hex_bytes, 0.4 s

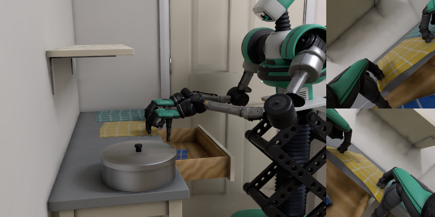R -63 382 1544, -53 83 -19, -77 -56 -29, 63, tips 6 -19 119, 21 60 126, 4 60 125, -10 42 60, -22 41 54. L -48 382 1345, -49 87 -1, 87 49 -2, 68, tips 10 23 118, 21 -59 126, 4 -60 126, -10 -40 66, -21 -39 60. Base. Camera 1211, 0 21 98, 100 2 0

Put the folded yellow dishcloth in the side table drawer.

7FE7FB80C80080080057A8008008008008008008008008008008008008008008008008098188008008004BF800800800800800800800800800800800800800800800800800800
